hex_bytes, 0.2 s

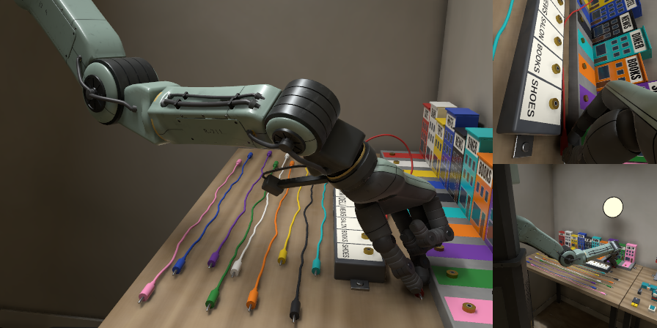R 220 306 532, 34 87 -37, 73 0 69, 0, tips 19 44 149, 22 69 150, 8 53 90, -13 48 80. Base. Camera 330, 0 28 96, 100 1 0

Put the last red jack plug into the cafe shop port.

80773E8217FB7F8802FFF800800800800800800800800800800800800800800800
